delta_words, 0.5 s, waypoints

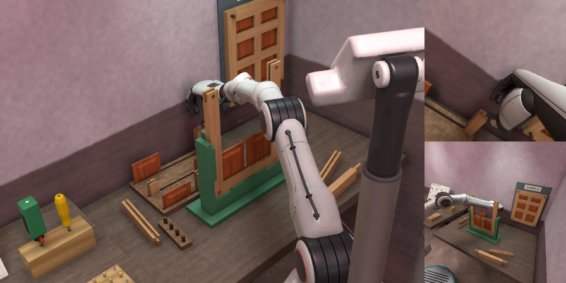R -97 956 1622, -23 92 30, -60 -38 70, 36, tips 21 38 176, 33 95 178, 8 95 178, -14 57 94, -31 55 85. Base. Camera 1133, -3 55 83, 100 5 0

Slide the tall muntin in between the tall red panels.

R left 2 down 9 away 2 tipleft 2 open 1t501499500m501501500r500500500l501501499
